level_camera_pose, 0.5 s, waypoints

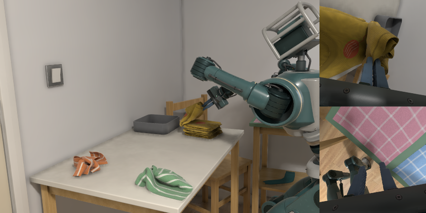R 688 323 1738, 1 100 -1, 87 0 50, 29. L 218 312 1584, -67 59 45, -49 -81 34, 4. Base. Camera 1237, -1 19 98, 100 4 0
R672581685501600499587500550029 L555578646433559545451419534004 B500500500

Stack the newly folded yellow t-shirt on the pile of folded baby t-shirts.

L561585642430553548457415530000
